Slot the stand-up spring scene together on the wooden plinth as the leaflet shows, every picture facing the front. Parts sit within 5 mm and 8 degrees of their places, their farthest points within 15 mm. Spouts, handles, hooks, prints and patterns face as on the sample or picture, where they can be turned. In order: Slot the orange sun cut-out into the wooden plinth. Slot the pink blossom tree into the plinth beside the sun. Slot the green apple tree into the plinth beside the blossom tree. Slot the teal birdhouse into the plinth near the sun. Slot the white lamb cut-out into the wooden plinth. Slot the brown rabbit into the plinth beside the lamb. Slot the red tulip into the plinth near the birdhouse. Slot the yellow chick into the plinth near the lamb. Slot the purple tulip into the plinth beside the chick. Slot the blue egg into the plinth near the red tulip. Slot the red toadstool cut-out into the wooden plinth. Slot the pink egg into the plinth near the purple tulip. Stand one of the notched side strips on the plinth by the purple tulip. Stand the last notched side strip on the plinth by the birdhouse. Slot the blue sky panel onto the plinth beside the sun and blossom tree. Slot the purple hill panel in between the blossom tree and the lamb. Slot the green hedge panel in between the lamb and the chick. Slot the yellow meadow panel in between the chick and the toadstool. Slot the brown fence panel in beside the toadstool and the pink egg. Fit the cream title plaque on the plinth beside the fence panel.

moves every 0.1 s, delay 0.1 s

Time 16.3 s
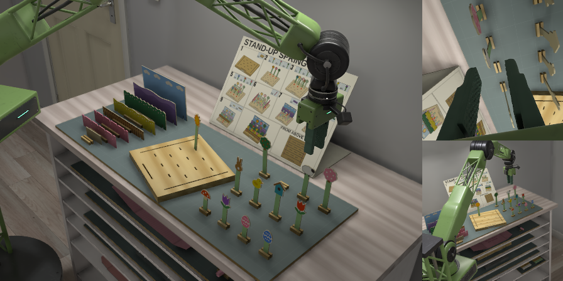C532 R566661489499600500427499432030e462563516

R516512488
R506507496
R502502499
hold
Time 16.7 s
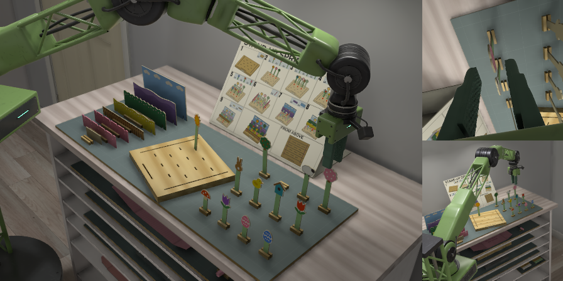C532 R572665485500600500428500431030e465570514

hold
R500506500
R500512500
R500523500
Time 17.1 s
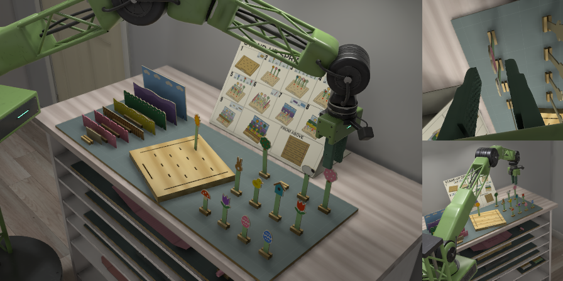C532 R572666485500600500428500431030e466571514

R500530500
R500527500
R500516500
R500506500
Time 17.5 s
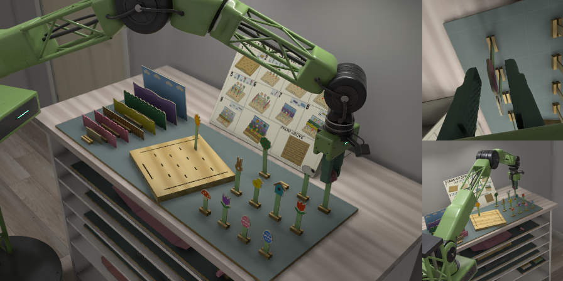C532 R572677484500600500428500431030e467575513

hold
R500501500
R500500500500500500470
hold
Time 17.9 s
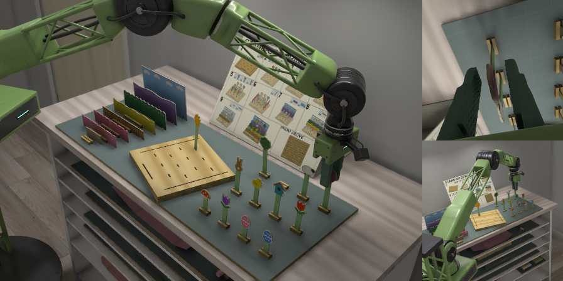C532 R572678484500600500428500431029e468575513

hold
hold
hold
hold
